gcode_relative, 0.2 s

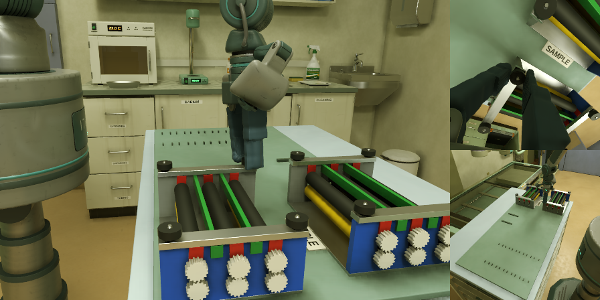R 484 -366 110, 3 -11 -99, 21 -97 11, 24. Base. Camera 296 -905 296, 24 93 -28, 97 -25 1

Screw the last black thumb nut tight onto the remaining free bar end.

G91 G1 X-0.7 Y2.4 Z-0.7 A0.0 B-0.1 C-0.3 S0.0
